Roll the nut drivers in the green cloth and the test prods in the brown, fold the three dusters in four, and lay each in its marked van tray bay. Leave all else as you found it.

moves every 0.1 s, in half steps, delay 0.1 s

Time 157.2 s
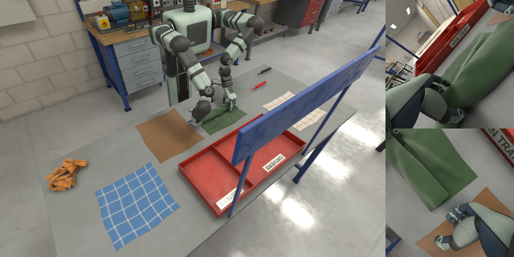C545 R499673449452539579523592468041t513513605i517566605m504566605r490566602e485584465 L552684482492600495449500586037t514490604i517425606m503456608r490447602e581589533

R494480494475500481500 Lt500490499i500501500r500501500
R499486498475500483500
R504490505475502483500
R504492507475502481500 Li500501500r500501500
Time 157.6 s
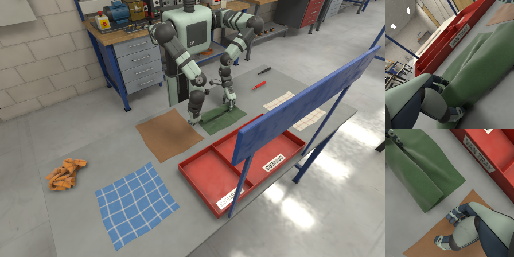C545 R498670447459560569535580451041t513513605i517566605m504566605r490566602e471573463 L552684482492600495449500586033t513487604i517425606m503457607r490448602e582589533

R504490507475500481500
R502492508475500481500
R504492507477500480500
R504492507477500480500 Lr500501500
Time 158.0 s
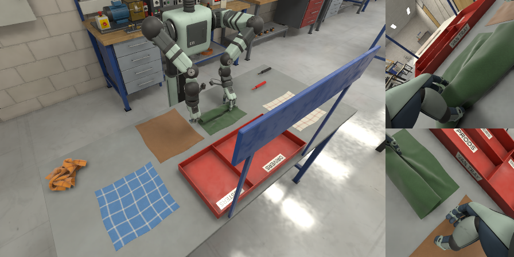C545 R499669448471579554546561436041t513513605i517566605m504566605r490566602e456566464 L552684482492600495449500586032t513486604i517426606m503457608r490449602e582589533

R504492507475502483500
R502494508475502483500
R502494508475500481500
R502492508477500480500
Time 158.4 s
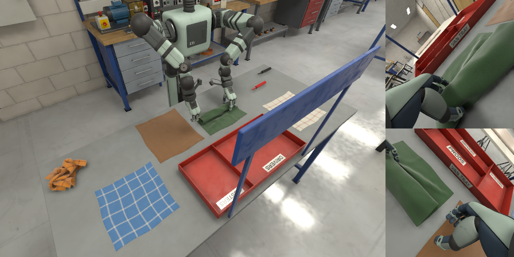C545 R500668448482589541552544427041t513513605i517566605m504566605r490566602e449565465 L552684482492600495449500586032t513486604i517426606m503457608r490449602e582589533

R502494508477500482500e461510502
R508498512475500481500e466516498
R511502515472500480500e474518498
R512504517470500480500e480522496
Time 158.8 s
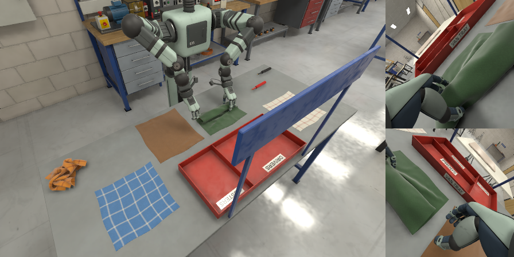C545 R502667449498598521558518420041t513513605i517566605m504566605r490566602e438567465 L552684482492600495449500586032t513486604i517426606m503457608r490449602e582589533

R511504515474500483500e483526493 Lt500491499
R506502511484500488500
R502500506
Lt500491499i500501500
